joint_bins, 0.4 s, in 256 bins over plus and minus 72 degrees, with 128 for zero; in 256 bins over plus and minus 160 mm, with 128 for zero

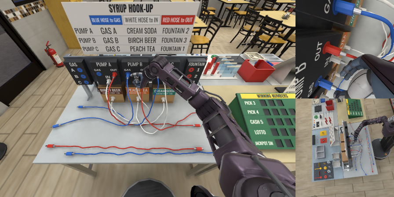R joints 59 26 -49 89 61 -72 168, 619 -11 276, 56 79 -23, -4 -26 -97, 30, tips 12 18 104, 20 60 106, 6 61 105, -8 34 55, -18 33 50. Torso joints 726. Base. Head -9 49. Camera 128 -15 664, 65 -10 -75, -15 -99 0

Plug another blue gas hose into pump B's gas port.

131 119 126 114 127 131 122 97 128 128 128 129 128 127 128 128 128 128 128 128 128 128 128 128 128 128 128 128 128
